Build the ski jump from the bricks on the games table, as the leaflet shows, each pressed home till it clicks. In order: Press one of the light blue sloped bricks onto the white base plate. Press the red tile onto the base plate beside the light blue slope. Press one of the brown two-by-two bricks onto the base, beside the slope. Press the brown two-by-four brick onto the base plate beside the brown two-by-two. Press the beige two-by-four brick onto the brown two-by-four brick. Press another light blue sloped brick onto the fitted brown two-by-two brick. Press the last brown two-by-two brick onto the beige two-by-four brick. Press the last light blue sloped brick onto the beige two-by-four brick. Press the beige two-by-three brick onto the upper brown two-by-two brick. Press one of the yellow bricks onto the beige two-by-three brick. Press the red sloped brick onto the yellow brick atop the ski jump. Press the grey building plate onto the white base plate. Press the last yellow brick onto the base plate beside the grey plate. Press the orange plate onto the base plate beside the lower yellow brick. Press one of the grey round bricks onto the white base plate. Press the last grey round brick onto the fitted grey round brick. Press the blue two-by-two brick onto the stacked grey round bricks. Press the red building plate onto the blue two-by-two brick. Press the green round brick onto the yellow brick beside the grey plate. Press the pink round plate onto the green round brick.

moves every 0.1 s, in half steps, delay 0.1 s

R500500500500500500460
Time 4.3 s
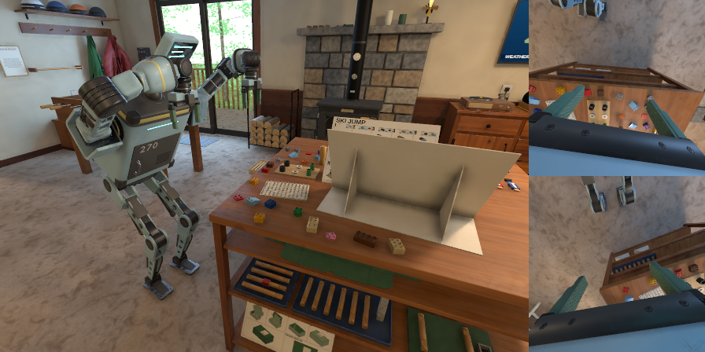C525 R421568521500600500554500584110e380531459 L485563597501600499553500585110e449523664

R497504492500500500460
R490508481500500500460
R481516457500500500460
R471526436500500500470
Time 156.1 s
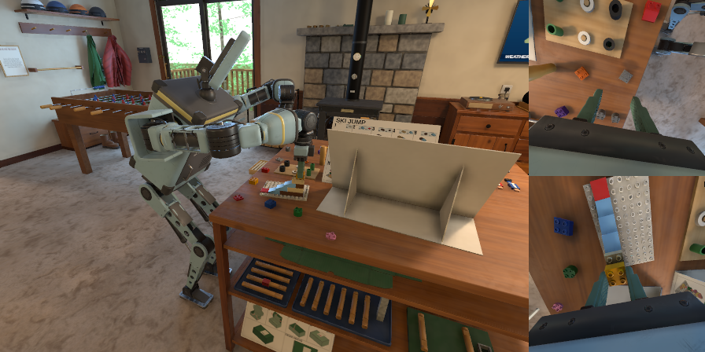C525 R535610489500600500524500597030e470561449 L528600587501600499407501538051e514552663

R500494500
hold
hold
hold
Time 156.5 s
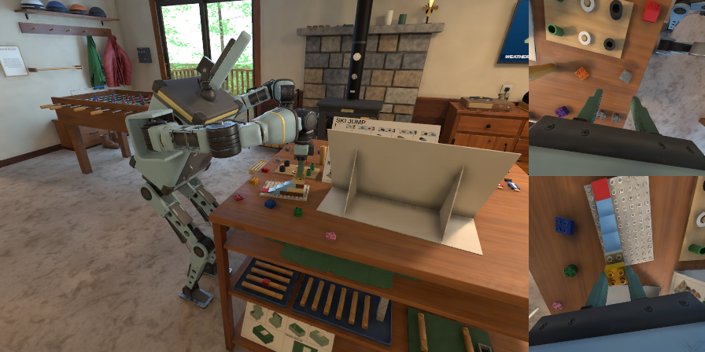C525 R535609489500600501524499597030e469561449 L529600587500600499407501538051e514552663

hold
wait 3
R500500502500502500500
R500502502
R500504502
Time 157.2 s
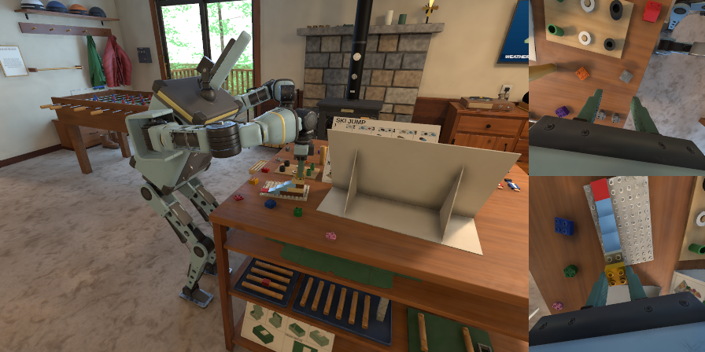C525 R535609489500600501525499597030e469561449 L529600587500600499407501538051e514552663

R500506500
R500510500
R500516500
R500524500
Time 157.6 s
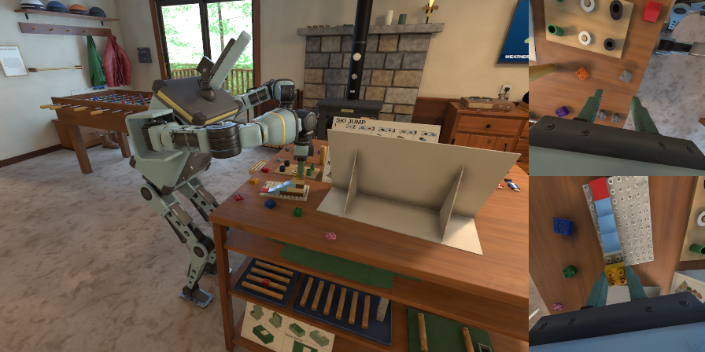C525 R535610489501600500524499597030e469561449 L528599587501600499407501538051e514552663

R500530500
R500532500
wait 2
R500526500
R500518500
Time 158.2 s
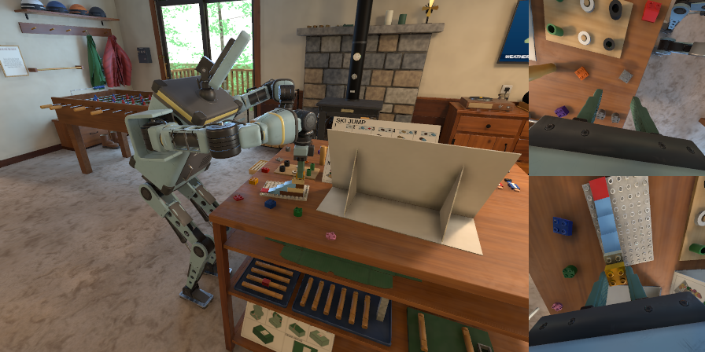C525 R535610489501600500525499597030e469561449 L528600587501600499407501538051e514552663

R500510500
R500504500
R500502500
hold
hold
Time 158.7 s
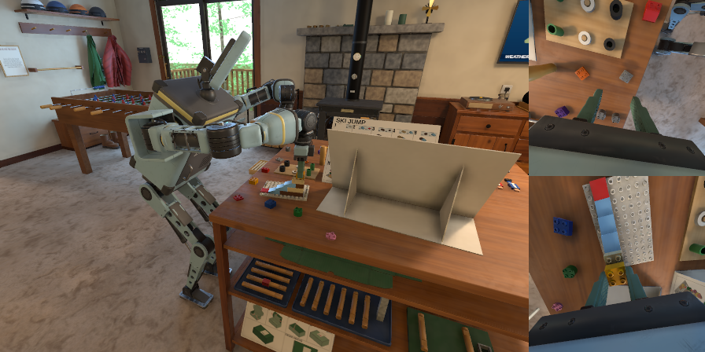C525 R535610489501600500525499597030e470561449 L528599587501600499407501538051e514552663

hold
hold
hold
R500506500
hold
R500508500
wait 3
R500508498
hold
R498508500
R498508502
hold
R500508502
R502508502
hold
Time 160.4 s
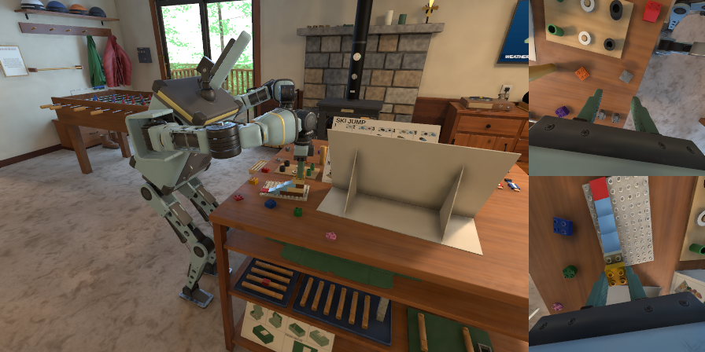C525 R535610489501600500525499597030e469561449 L528600587500600499407501538051e514552663

hold
R504508502
R504508500
R502508498
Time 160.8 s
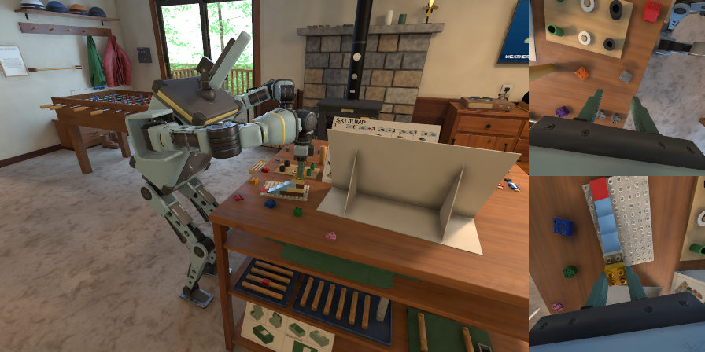C525 R535610489500600500525500597030e470561450 L528599587501600499407501538051e514552663

R500508496
hold
R498508494
R496508494
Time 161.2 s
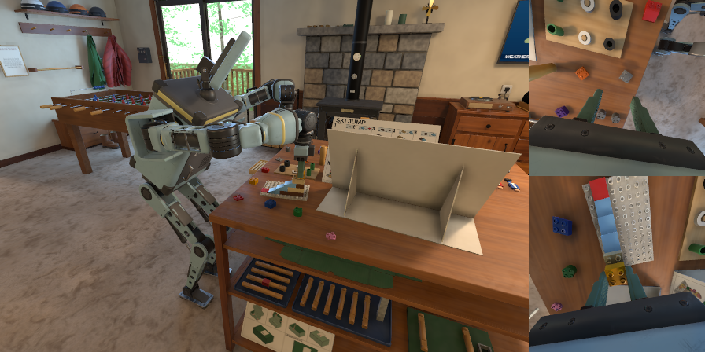C525 R535610489501600501524499597030e469561449 L528600587501600499407501538051e514552663

R494508496
hold
R496508500
R496508504
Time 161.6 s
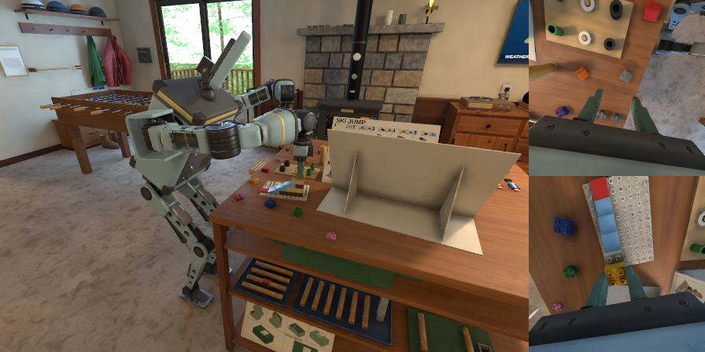C525 R535610489501600501524499597030e469561448 L529600587500600499407501538051e514552663

hold
R500508506
R499508508
R501508508
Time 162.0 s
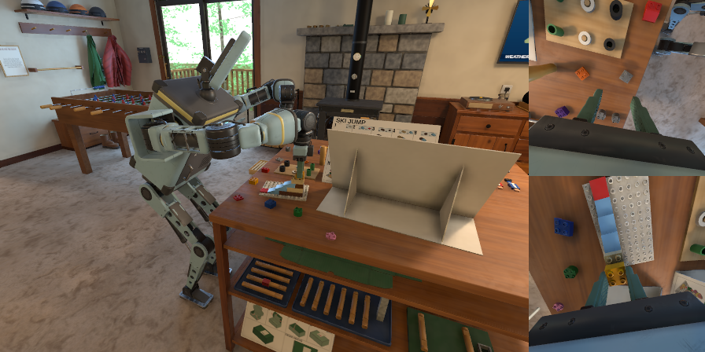C525 R535610489501600500525500597030e469561449 L528600587501600500407501538051e514552663

R504508506
R504506504
R506508502
R506508500
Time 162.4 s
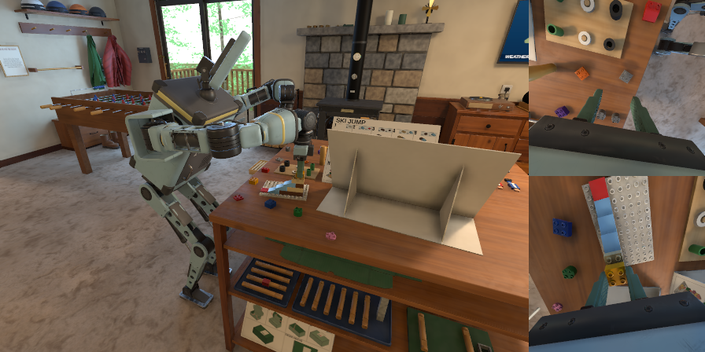C525 R535610490501600500525500597030e470561450 L528600587501600499407501538051e514552663

R504508498
R504508496
hold
hold
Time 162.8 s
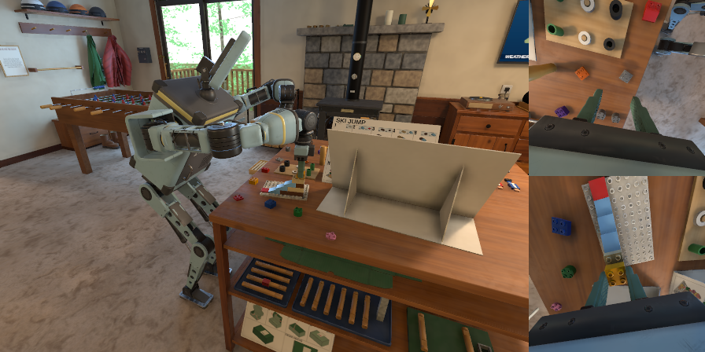C525 R536611490500600501524499597030e470562450 L528600587501600499407501538051e514552663

R500506498
hold
R500508498
R500510498500498500500
hold
R500512500
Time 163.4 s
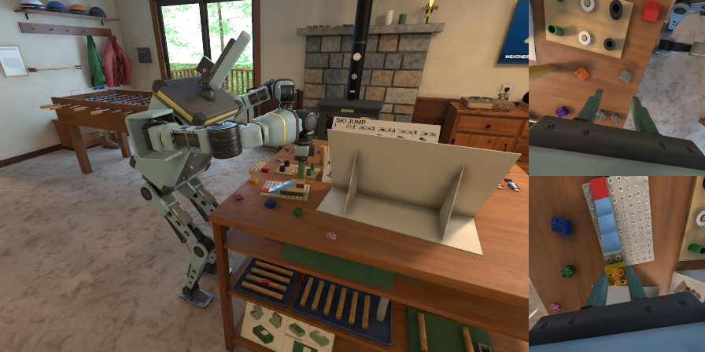C525 R536611490501600501524499597030e470562450 L528600587501600499407501538051e514552663

hold
R500514500
R500514500
R500516500
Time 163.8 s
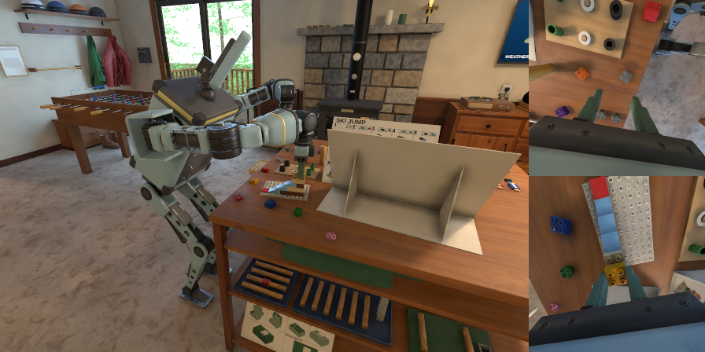C525 R536611490501600501524499597030e470562450 L528600587501600499407501538051e514552663

R500518500
R500522500
R500524500
R500526500502500502500
R500528500502500504500
R498528500500500504500
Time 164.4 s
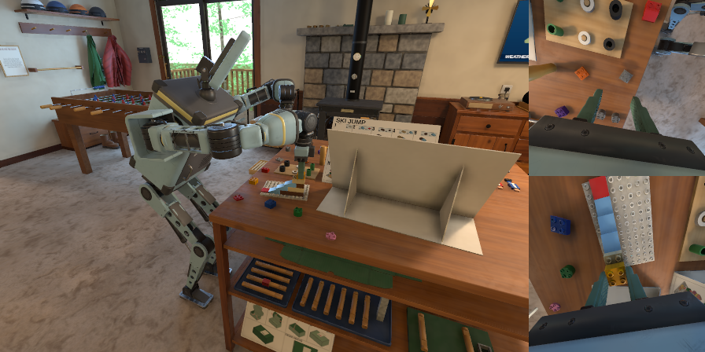C525 R536611490500600501524499597030e470562450 L528599587501600499407501538051e514552663

R498528500
R502502498500500500500
hold
hold
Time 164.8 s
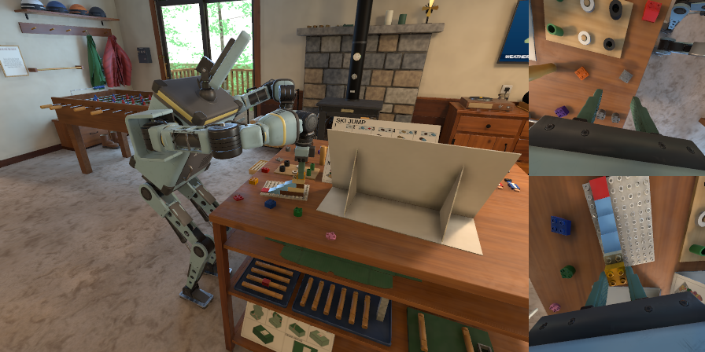C525 R536611490500600500524500597030e470562450 L528600587500600499407501538051e514552663

hold
hold
hold
R500504500500500500520
hold
